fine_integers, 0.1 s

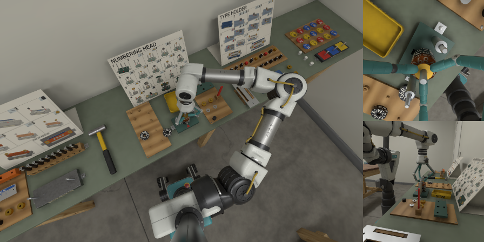R 443 -160 71, 0 0 -100, -99 -14 0, 24, tips 0 -17 165, 17 10 167, -16 9 167. Camera 142 -27 868, 34 -12 -93, -35 -94 0
44342,-16032,7131,-23710,20597,-32,2390,0,-1665,16545,1695,956,16679,-1647,934,16656

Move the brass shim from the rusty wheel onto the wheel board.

44355,-16111,9217,-23714,20599,-37,937,0,-267,15744,-306,-142,15485,352,-164,15460
